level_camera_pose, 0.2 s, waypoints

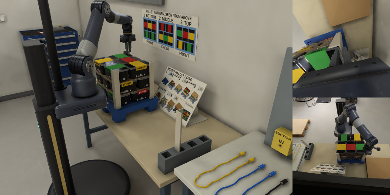R -144 476 1803, 0 100 0, 83 0 55, 14. Base. Camera 841, -1 44 90, 100 2 0
R464619701500600500583500555014 B500500500

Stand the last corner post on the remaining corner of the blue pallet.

R464616701500600500583500555024
